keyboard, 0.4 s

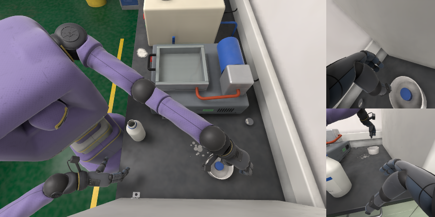R -216 668 59, 32 73 60, 88 0 -47, 83, tips 17 -11 104, 26 92 107, 7 92 107. L 233 601 52, 14 99 -3, -91 14 39, 46, tips 17 -10 105, 26 -71 107, 7 -71 107. Camera 754, -3 90 43, 100 3 0

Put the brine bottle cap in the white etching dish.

R> x1 L> d1 r6 s2 l1
